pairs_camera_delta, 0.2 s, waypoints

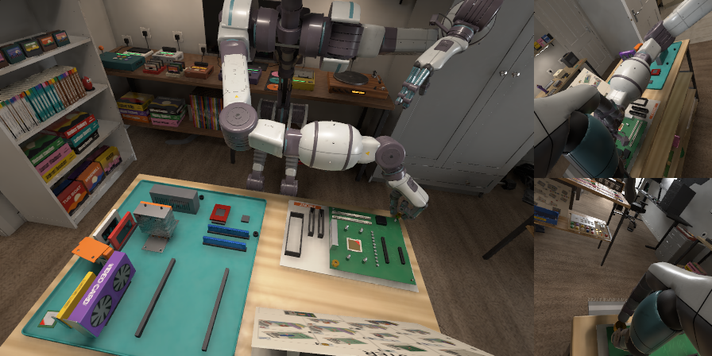R 452 121 851, 0 70 71, 77 46 -45, 5, tips 22 40 154, 24 75 155, 9 56 82. L 463 -261 791, -7 74 67, 75 -40 52, 119, tips 21 12 152, 34 -127 155, 9 -129 155. Base. Camera 694, 7 -74 -67

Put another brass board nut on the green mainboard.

R: position x=+0 y=+4 z=+4 rotation rx=+0.2 ry=+0.0 rz=+0.2 grip=-5 thumb thumb_x=+2 thumb_y=+7 thumb_z=-1 index index_x=+1 index_y=-6 index_z=-1 middle middle_x=+0 middle_y=+0 middle_z=+0 | L: position x=+0 y=+0 z=-1 rotation rx=-0.1 ry=+0.0 rz=+0.1 thumb thumb_x=+1 thumb_y=+0 thumb_z=+0 index index_x=+0 index_y=-2 index_z=+0 middle middle_x=+0 middle_y=-1 middle_z=+0 | base forward=+0 left=+0 turn_left=+0.0
